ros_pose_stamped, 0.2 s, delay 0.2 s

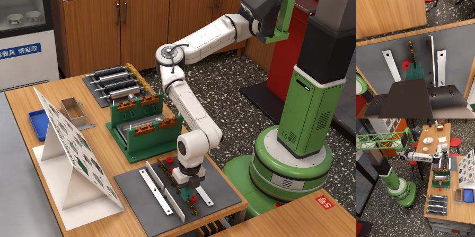R 774 342 863, 0 0 -100, 100 2 0, 3. Base. Camera 1322 1177 1953, -40 -68 -61, -88 46 6
pose: {position: {x: 0.7741, y: 0.3418, z: 0.8625}, orientation: {x: -0.701, y: -0.713, z: 0.001, w: 0.000}}
gripper: {position: 0.0034}
base: {forward: 0.0000, left: 0.0000, turn_left: 0.000}

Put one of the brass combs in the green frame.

pose: {position: {x: 0.7734, y: 0.3307, z: 0.9424}, orientation: {x: -0.701, y: -0.713, z: 0.000, w: 0.000}}
gripper: {position: 0.0001}
